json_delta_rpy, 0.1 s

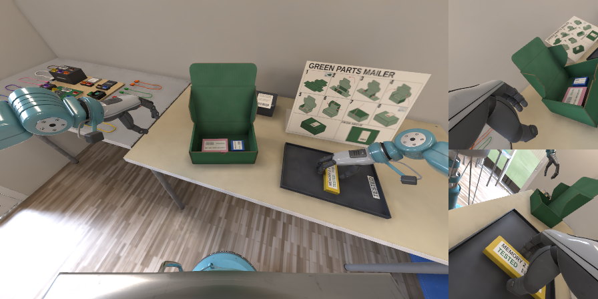R 436 -403 821, 0 0 -100, 35 94 0, 57, tips 15 11 125, 21 83 126, 4 82 125. L 521 240 993, 26 -24 -93, -83 44 -35, 42, tips 15 -19 124, 21 -75 125, 4 -75 125. Base. Head 0 52. Camera 158 0 1318, 62 0 -79, 0 -100 0

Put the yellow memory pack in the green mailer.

{"right": {"grip": 0.51}}
